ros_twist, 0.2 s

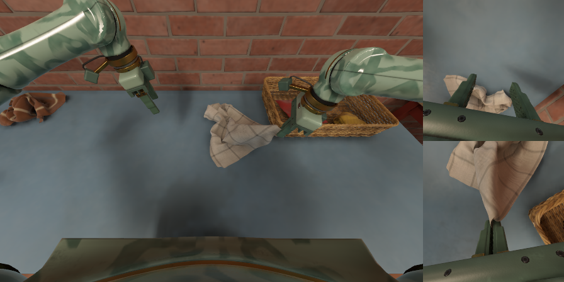R 434 -221 144, 6 20 -98, 94 -33 -1, 3. L 512 181 197, 4 -17 -98, 96 27 -1, 60. Base. Head 0 56. Camera 164 0 497, 56 0 -83, 0 -100 0

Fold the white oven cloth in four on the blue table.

right_twist: {linear: {x: -0.110, y: -0.069, z: -0.014}, angular: {x: 0.04, y: -0.02, z: -0.08}}
right_gripper: {position: 0.001}
left_twist: {linear: {x: 0.000, y: 0.000, z: 0.000}, angular: {x: 0.00, y: 0.00, z: 0.00}}
left_gripper: {position: 0.060}
cmd_vel: {linear: {x: 0.000, y: 0.000}, angular: {z: 0.00}}
head: {pan: 0.00, tilt: 0.00}
